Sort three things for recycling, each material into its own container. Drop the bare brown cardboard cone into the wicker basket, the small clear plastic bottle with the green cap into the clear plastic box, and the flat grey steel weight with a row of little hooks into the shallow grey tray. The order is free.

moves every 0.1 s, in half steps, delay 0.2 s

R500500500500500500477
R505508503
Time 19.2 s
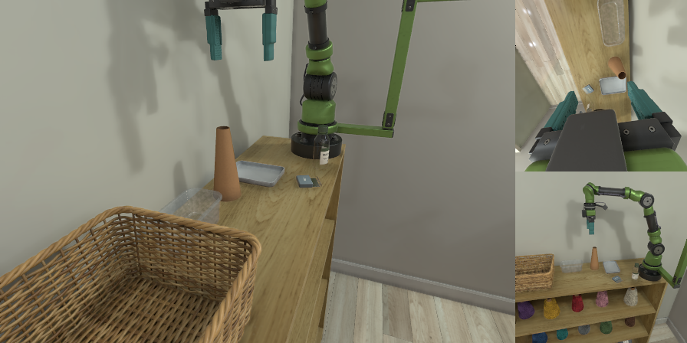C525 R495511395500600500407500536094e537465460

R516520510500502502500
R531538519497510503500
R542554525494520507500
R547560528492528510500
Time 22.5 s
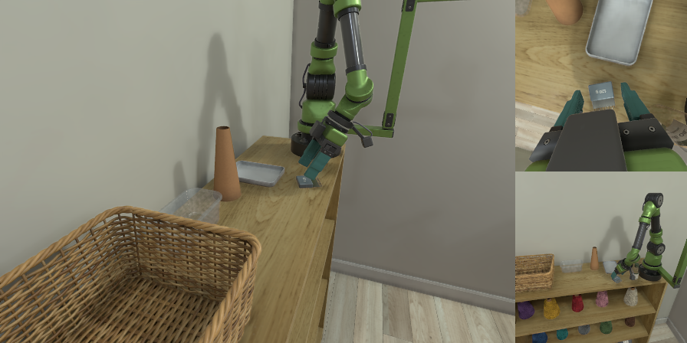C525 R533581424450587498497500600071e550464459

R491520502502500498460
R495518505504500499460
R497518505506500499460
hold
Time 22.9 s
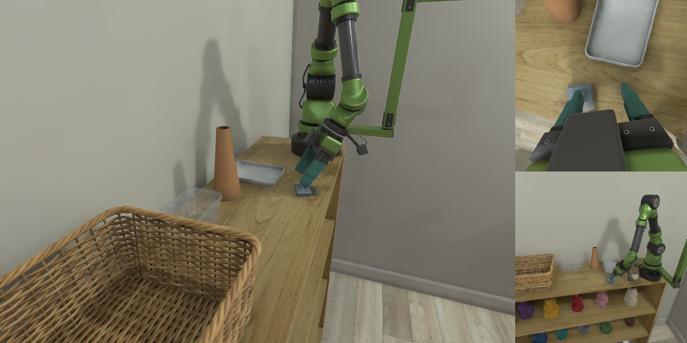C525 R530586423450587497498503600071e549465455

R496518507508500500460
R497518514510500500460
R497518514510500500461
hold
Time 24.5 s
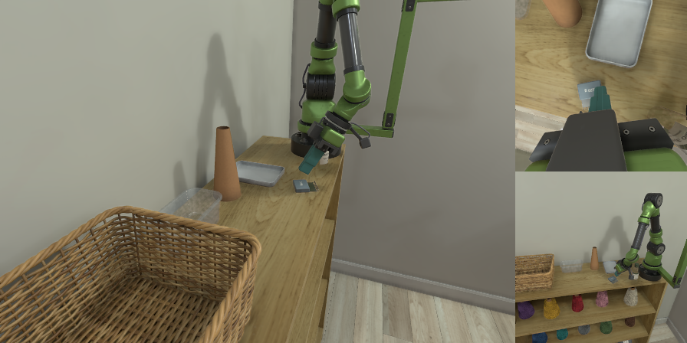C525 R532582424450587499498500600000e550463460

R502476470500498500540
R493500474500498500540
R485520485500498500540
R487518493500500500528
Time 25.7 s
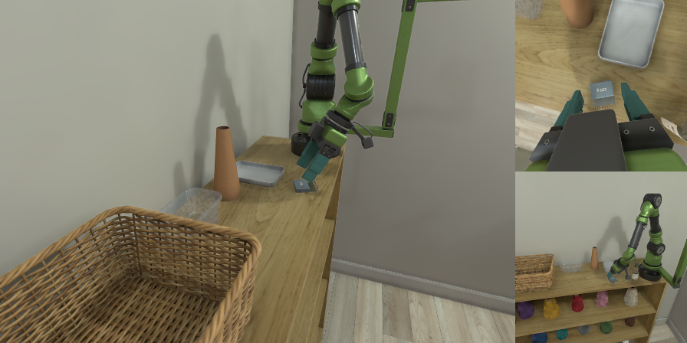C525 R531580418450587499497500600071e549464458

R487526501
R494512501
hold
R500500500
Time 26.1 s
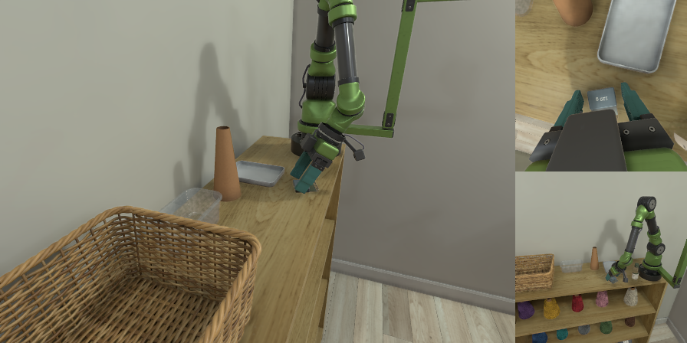C525 R527587418450587499497500600071e547467450

R500500500500500500460
R500500500500500500460
R500500500500500500460
R500500500500500500460
R500500500500500500460
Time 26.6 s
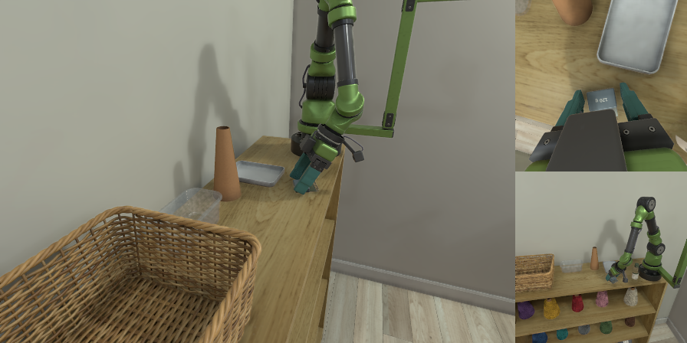C525 R527588418450587499497500600061e547468450

R500500500500500500490
R504486499500500500490
R510462500500500500490
R510458500
R506476501
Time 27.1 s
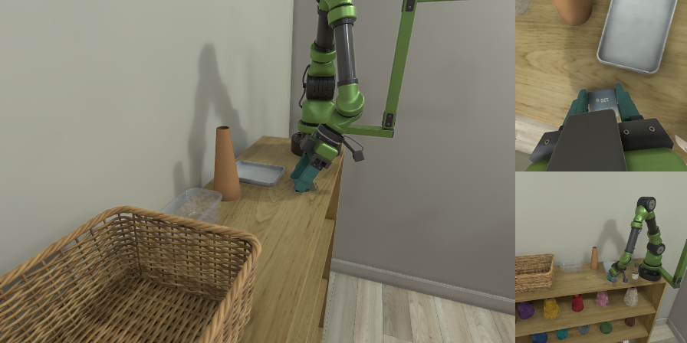C525 R527588418450587499497500600052e547467451

hold
hold
hold
hold
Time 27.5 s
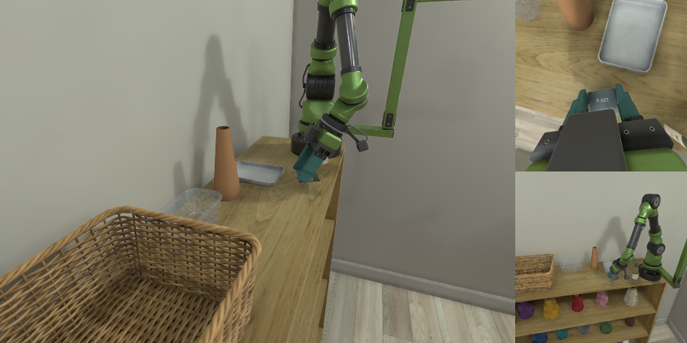C525 R528581418450587498497500600052e548464457

hold
R492488507
R478478516500504500500
R450474532500514500500
R427478546500524500500
R415486556500530500500
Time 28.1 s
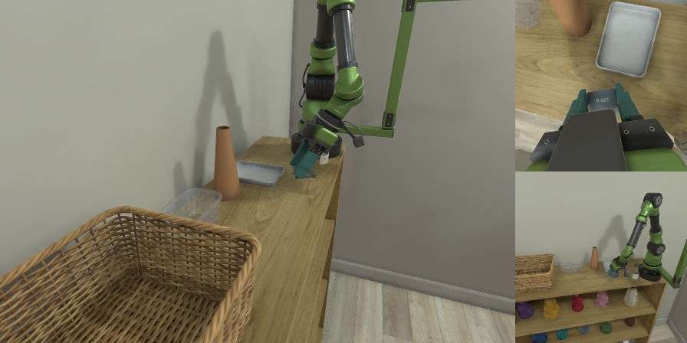C525 R525579420450587499499500600052e548463460

R410496557500530500500
R409510554500530502500
R415524554502528502500
R436536540502518500500
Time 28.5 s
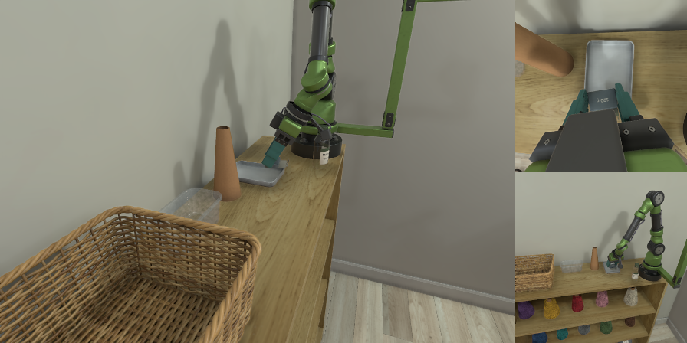C525 R509576430451587509518500598052e545461467

R460544524
R479538510
R493528503500500500512e480512477
R500514500
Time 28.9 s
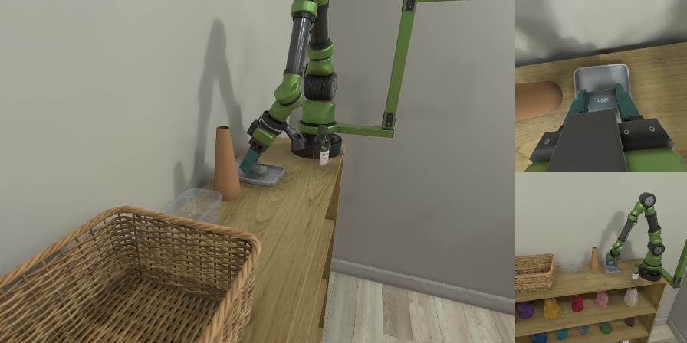C525 R494585439453587516531499595052e538464461

hold
hold
hold
hold
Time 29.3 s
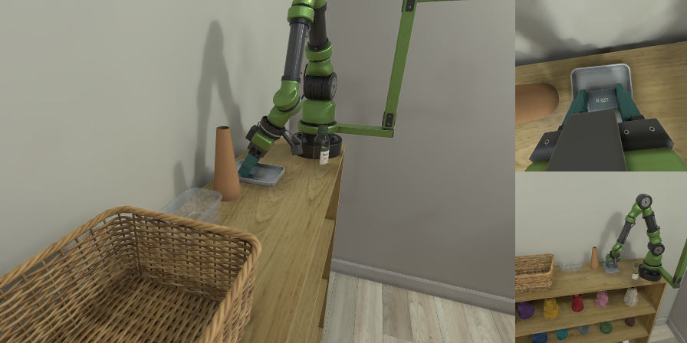C525 R494587439453587516531500595061e536466457

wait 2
R504484499
R513466499500500502481
R533446497
R556432497501500504500
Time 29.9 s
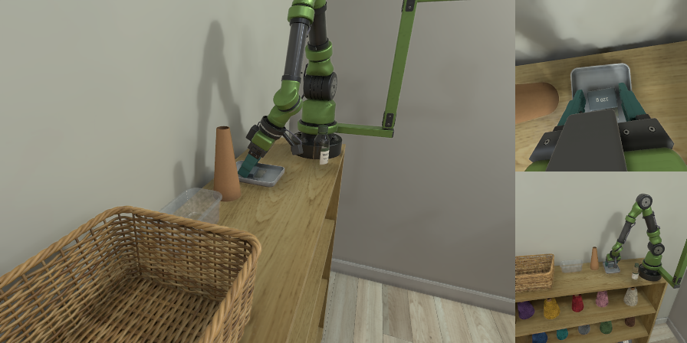C525 R494586439453587516531500595064e536465459

R574430497503502507500
R584434497504504509500
R588438498506502511500
R590442499506502511500
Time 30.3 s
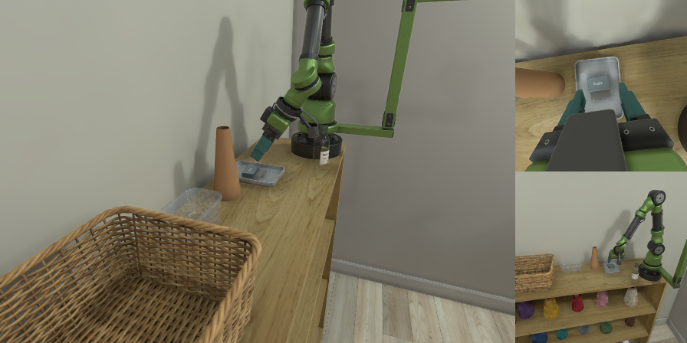C525 R505573439450585516531501595064e546460472

R591442497506504509500
R591440497504504509500
R590440499504502511500
R592442501504502511500
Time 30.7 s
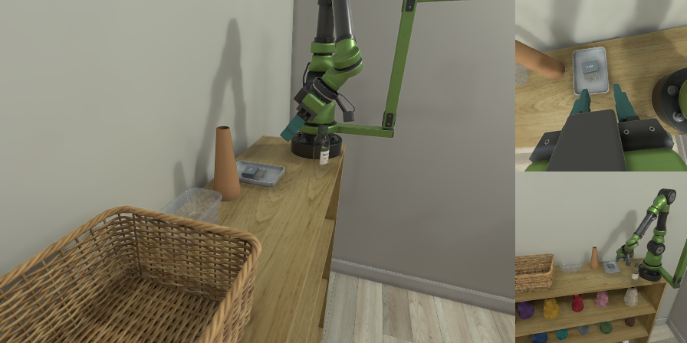C525 R524560438443580520533500594045e553459482

R592450507504504511500
R592462517504504511500
R581490533504502509500
R564516544505502507500
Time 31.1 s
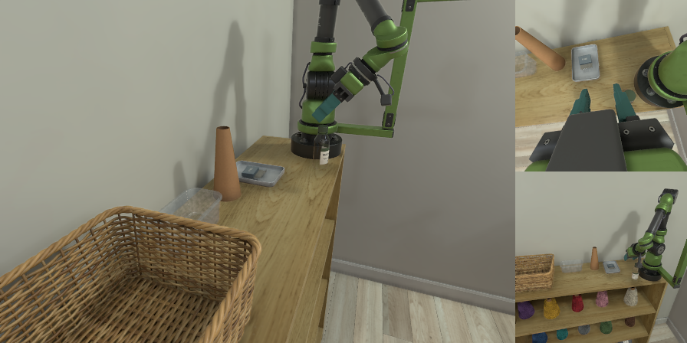C525 R544548439438575523534500594045e555459484

R533528540
R505528526
R496518511
hold
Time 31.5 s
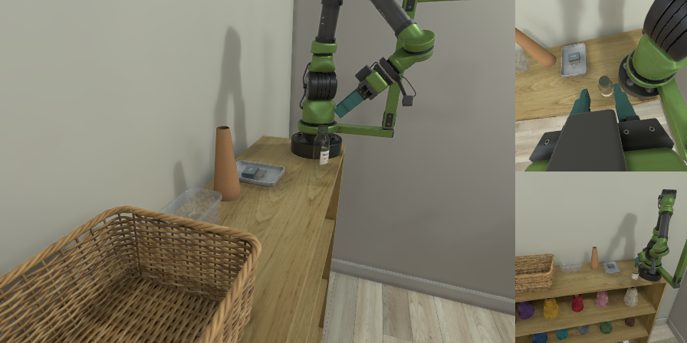C525 R557549447434571525535500594045e556459479

hold
hold
R489510502500500500495
R478524508
R465538513
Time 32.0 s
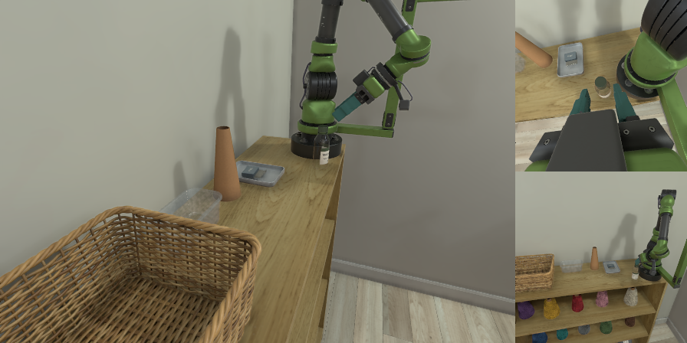C525 R556551448434571525536500593045e556459479

R458544516
R465538513500500500495
R476526509
R489512506
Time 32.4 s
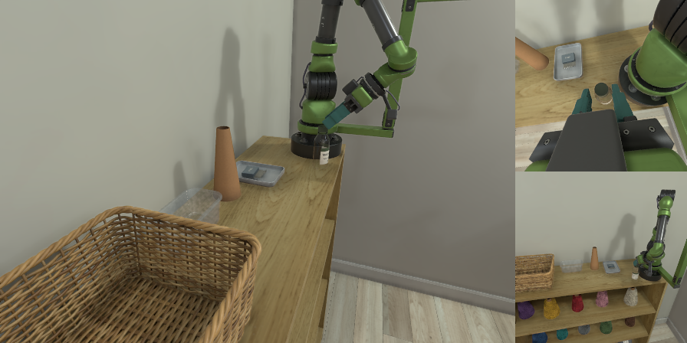C525 R550558451434571526536500593040e556459477

hold
R500500500
R500500498500500500495
hold
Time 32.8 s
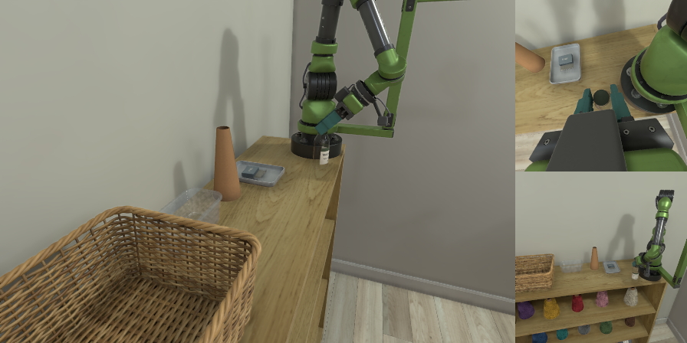C525 R546562452434571526536500593035e556459476

R500500500500500500495
hold
R500500500500500500495
hold
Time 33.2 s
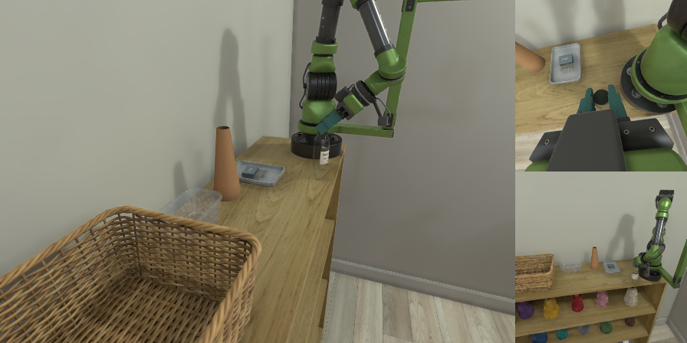C525 R546562452434571526536500593027e556460475

R500496500500500500495
R500476500
R500458500
R500466500
hold
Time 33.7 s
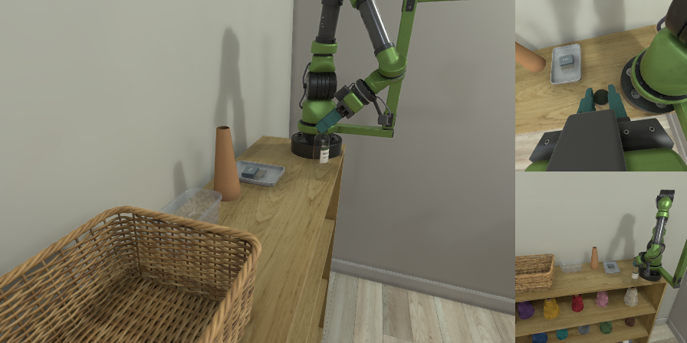C525 R546560452434571525536500593027e556459478

hold
hold
R498498498
R492490490
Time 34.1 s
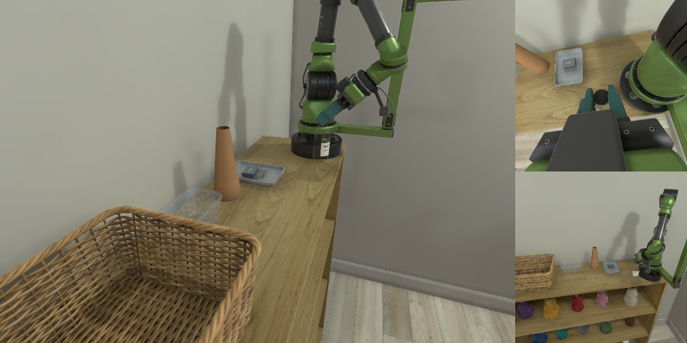C525 R546555452434571526536500593027e556459483

R484482478498498500500
R464476456498494500500
R444472435500490502500
R430474424500486502500
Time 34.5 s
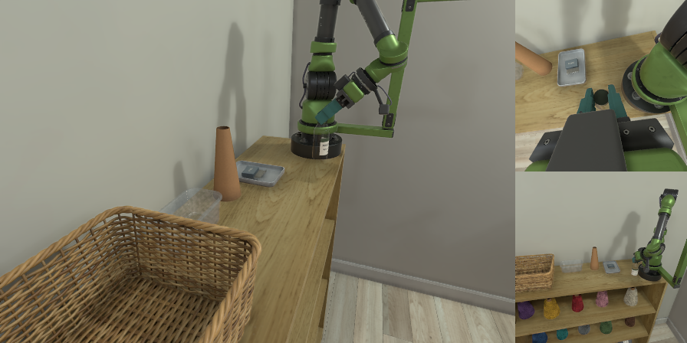C525 R545553449434571525535500594027e556459485

R424480423500482502500
R422482422498478502500
R420482422498478502500
R420482424498478502500
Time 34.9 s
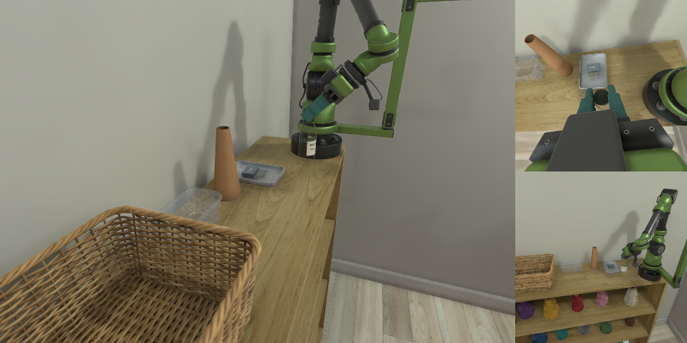C525 R533549437432571520528500596027e554459482

R418482425500478502500
R417484427500476500500
R417484427500476500500
R420484426500478502500
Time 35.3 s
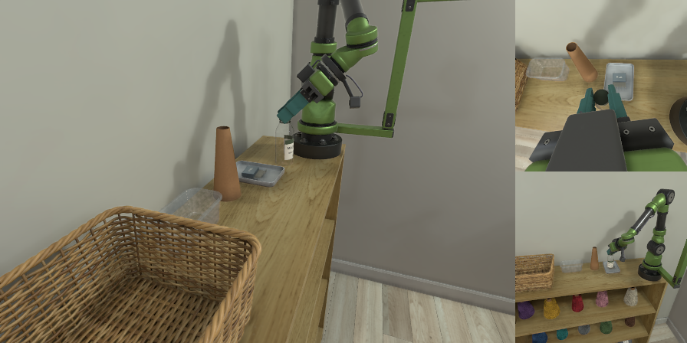C525 R516545420430571509513501599027e552459478

R420486424500478502500
R420488424500478500500
R420492424500478500500
R420498422498478500500
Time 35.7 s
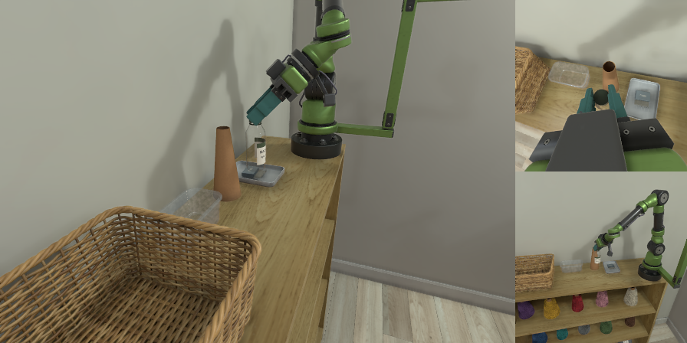C525 R497541403429570496495501600027e548460471

R423504420498478500500
R427514419500478500500
R433530422500478500500
R443554433500482500500e448538444
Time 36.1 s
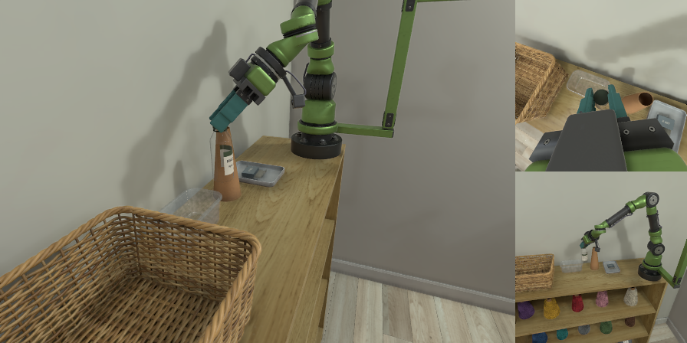C525 R482540389430571487482501598027e540464461

R456572446500488500500
R474572466
R490562481
R498544491500498500500
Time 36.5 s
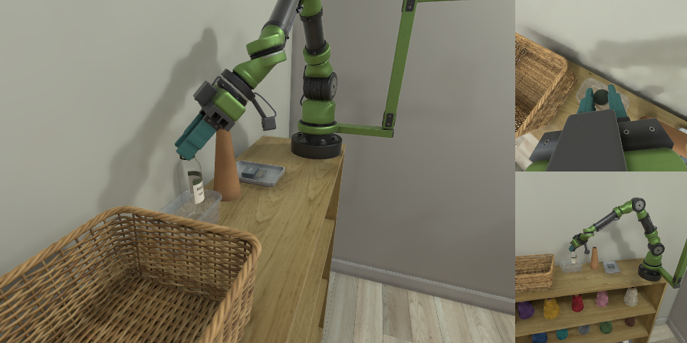C525 R468548374433571478469500595027e530472449

R501528496500498500522
R502514500
R502506500
hold
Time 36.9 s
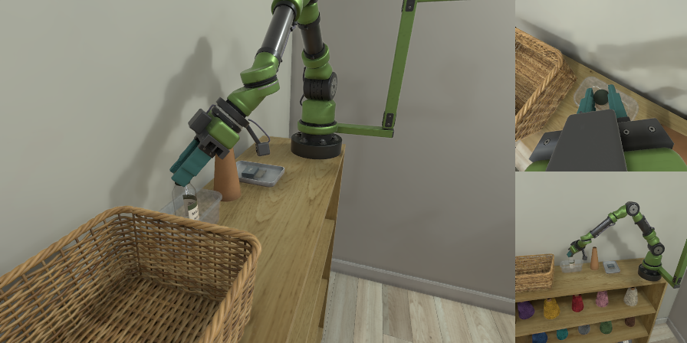C525 R465560370433571477467500594027e528476443

hold
hold
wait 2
R507488504
R518472510500500500507
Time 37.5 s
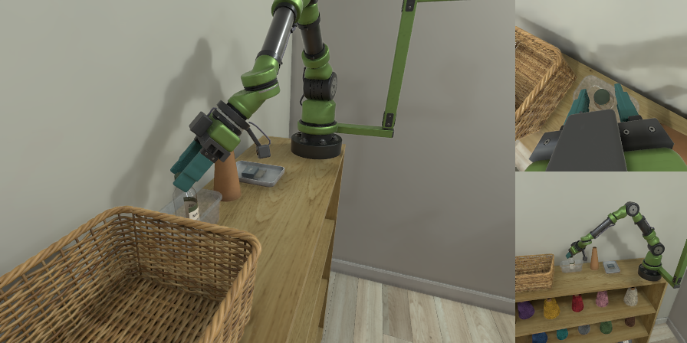C525 R465561370433571477467500594049e528476443

R537458526500502502500
R556452545499506506500
R567456559498510508500
R569464568498510510500
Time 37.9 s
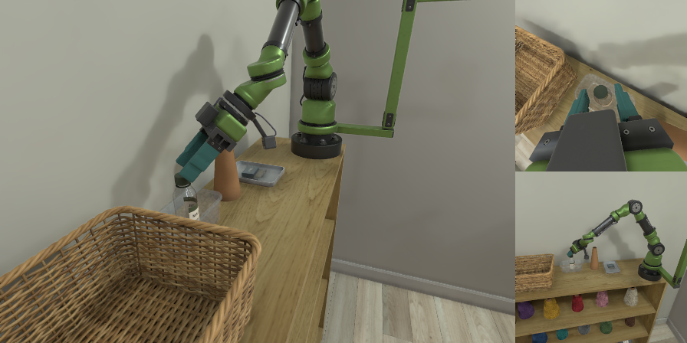C525 R468557372433570477467500594049e531472447

R571472572498510510500
R570478576498512510500
R564484583498512510500
R555492587498512510500
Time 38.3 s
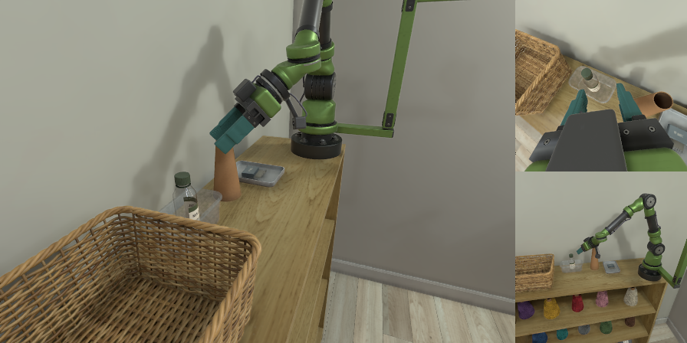C525 R484547387427565480474500596056e542464459

R532508589498510510500
R509524582498508508500
R490530555499506504500
R481526524
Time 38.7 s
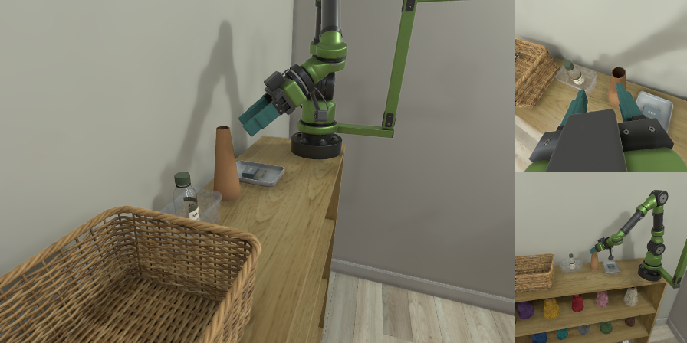C525 R495546405421559485481500598056e549460471

R484516507
hold
hold
hold
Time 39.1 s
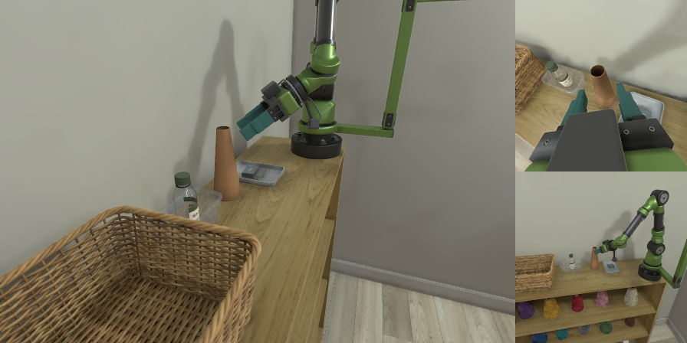C525 R493551412419557486484500599056e548460472

R486510497500502500496
R468522495
R450536494
R441542490
R449536491500498500495
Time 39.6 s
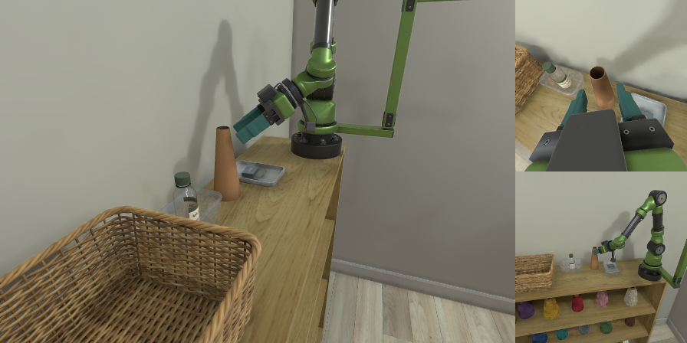C525 R490553412419558487485500599056e547461468

R466524495
R482510498
hold
R500500500
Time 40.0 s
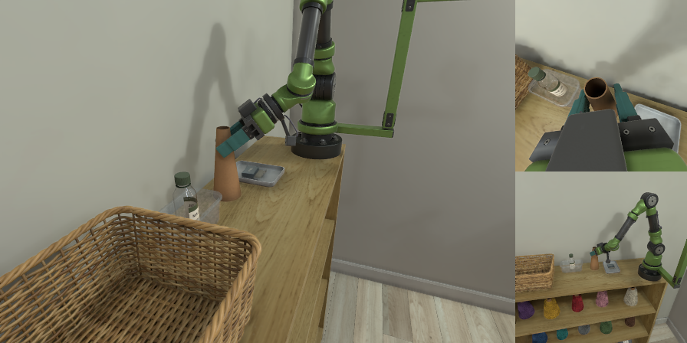C525 R479560410419558487484500599047e542464460

R502500500500500500496
hold
R500500500500500500496
hold
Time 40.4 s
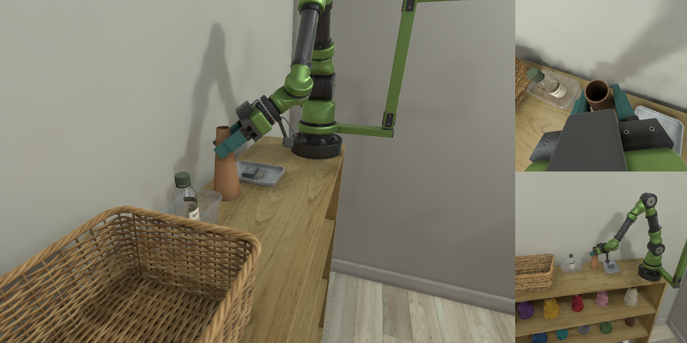C525 R478561410419558487484500599043e541464459

R500496500500500500496
R500476500
R500456498
R500466498500500500506
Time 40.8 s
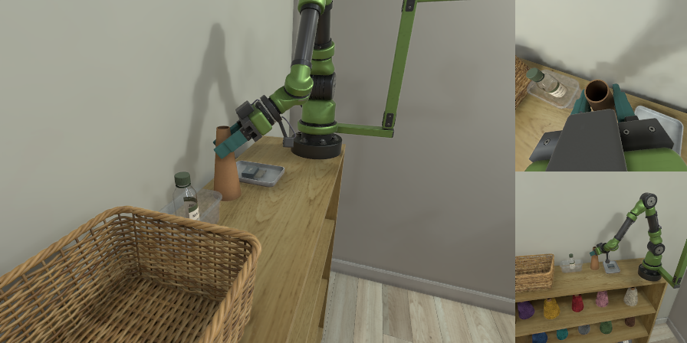C525 R478561410419558487484500599042e541464460

R500488500
hold
hold
R502488490
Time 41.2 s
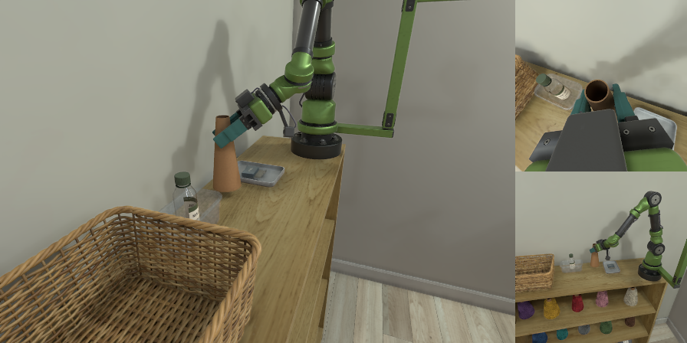C525 R479555410419558487484500599042e543462465

R505472477
R507452457500496502500
R509434439497492503500
R507424428497488503500
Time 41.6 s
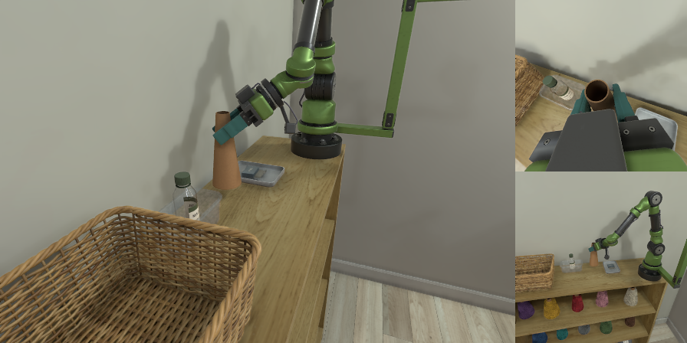C525 R479551407419558487483500599042e544462465

R504424421497482503500
R499428416497480503500
R498432412497480503500
R495438409497480503500
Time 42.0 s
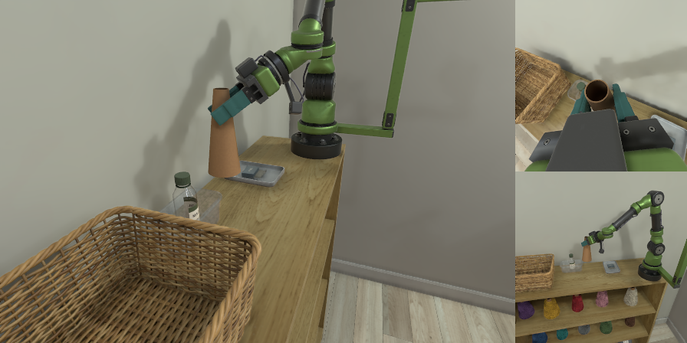C525 R480537393420556479475501597042e545461467

R492444404497480503500
R486456401498480502500
R483464396500480502500
R481474396500480502500e463530443
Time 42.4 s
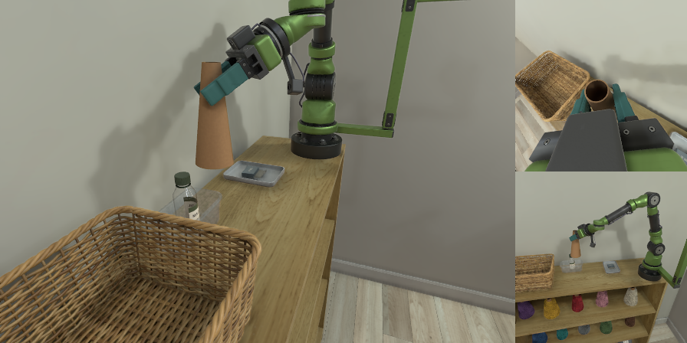C525 R479522371423554465460502592042e544463462

R480484393500480502500
R478494393500480500500
R480502392500478500500
R480512393500480500500
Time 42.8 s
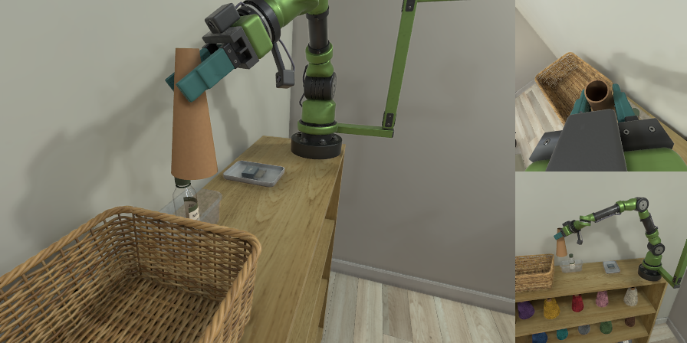C525 R475517351428553456449501586042e537469450

R481526396502480500500
R487548407502480498500
R496570423502480498500
R501590445502482498500
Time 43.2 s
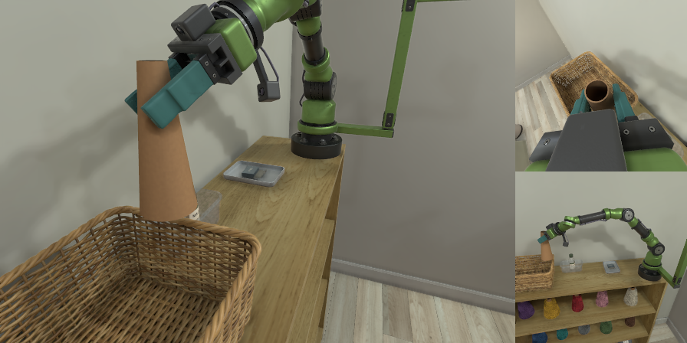C525 R471521326436555445435501576042e529483434

R505602464502484498500
R508606481502488498500
R506602491502492498500
R505586497
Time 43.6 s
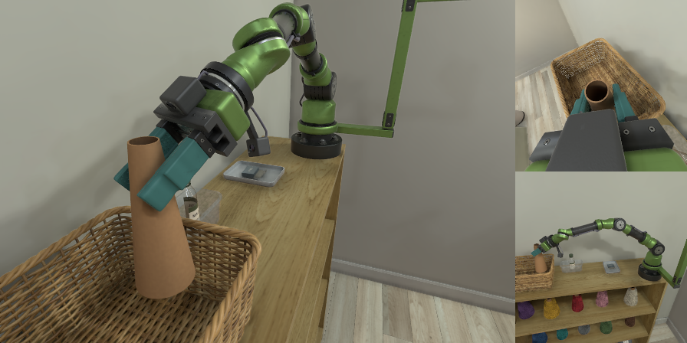C525 R471540315444556439426500568042e524497425

R502566498e494522491
R500540500500498500500e493516494
R500526502500500498522
R500510500500500500500
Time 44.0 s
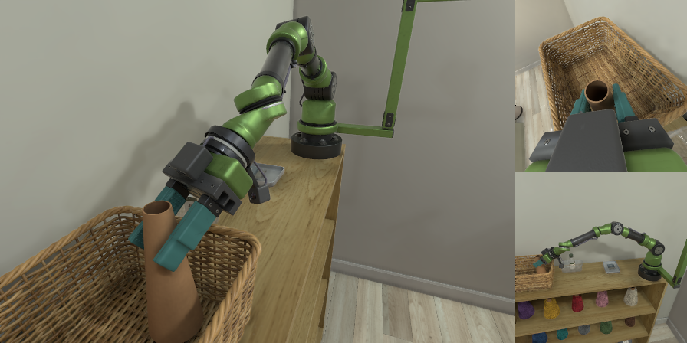C525 R472557314446557438425500566042e523502422

hold
hold
hold
hold
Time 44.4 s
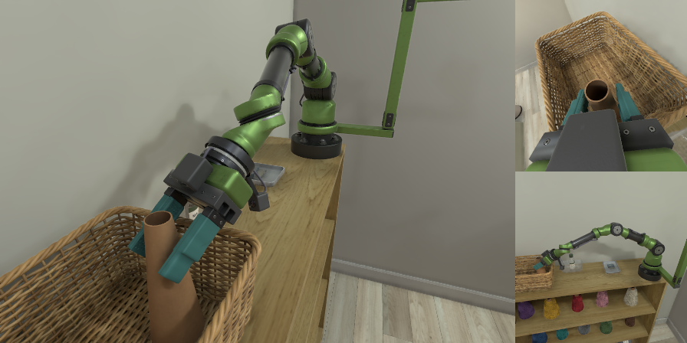C525 R472559314446557438424500565053e523503422

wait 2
R507486508
R513468517500500500530
R523440527
R531420535
